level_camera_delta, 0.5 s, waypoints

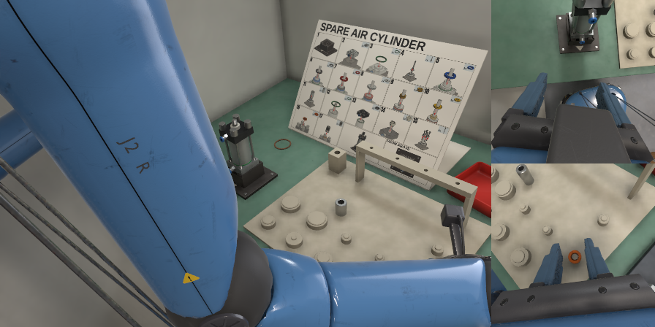R 205 586 400, -5 74 67, 100 0 7, 36. L -237 476 679, 45 86 22, 45 0 -89, 80. Base. Camera 1431, -10 61 78, 99 15 0

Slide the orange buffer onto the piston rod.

R499510500499500500479 L500500500 B500500500
